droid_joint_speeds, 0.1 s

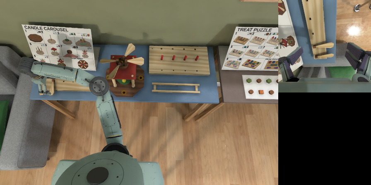R joints -10 105 -86 71 101 -99 -3, 648 440 142, 4 -2 -100, -100 8 -4, 120. Torso joints 572. Base. Camera 215 -109 1236, 33 1 -94, 2 -100 0

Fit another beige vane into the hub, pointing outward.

[-0.20, -0.20, -0.20, -0.22, -0.15, 0.23, -0.23, 0.00, 0.000, 0.000, 0.000, 0.00]
